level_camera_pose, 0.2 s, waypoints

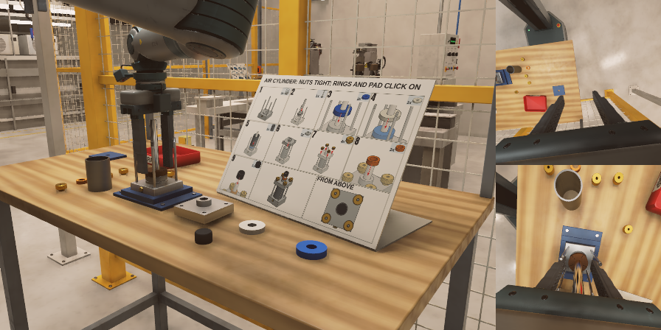R -207 225 910, 0 100 0, 61 0 79, 62. L -640 -156 1346, 0 100 -1, -79 0 61, 70. Base. Camera 1140, 0 24 97, 100 1 0
R448556477500600500561500579062 L340461586500600499421500561070 B500500500

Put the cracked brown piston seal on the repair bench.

R448558477500600500561500579062
